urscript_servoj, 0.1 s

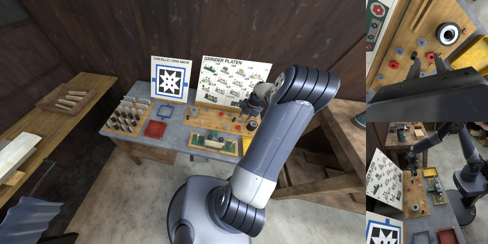R joints 12 47 75 0 59 24, 564 -101 89, -1 1 -100, -58 -82 0, 36. Torso joints 467. Base. Camera 13 169 703, 57 13 -81, 22 -97 0
servoj([0.2013, 0.8150, 1.3057, 0.0060, 1.0280, 0.4120])
rq_move(172)
set_torso([0.467])
set_base([0.000, 0.000, 0.0000])

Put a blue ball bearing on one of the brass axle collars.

servoj([0.2053, 0.8823, 1.2048, 0.0002, 1.0513, 0.3412])
